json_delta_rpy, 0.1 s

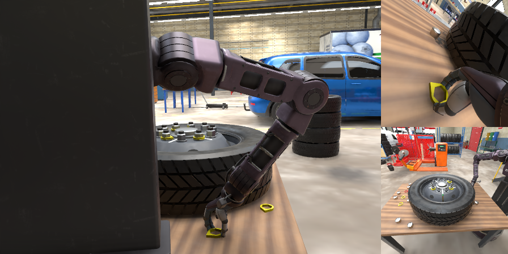R 254 -266 12, 0 0 -100, 83 56 0, 38, tips 12 14 104, 20 65 105, 5 64 105, -8 33 53, -17 33 47. Base. Camera -572 -140 463, 98 -7 -17, -8 -100 -3

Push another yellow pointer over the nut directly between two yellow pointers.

{"arm": {"position": {"x": -0.2, "y": 0.4, "z": 3.4}, "grip": 0.28}}
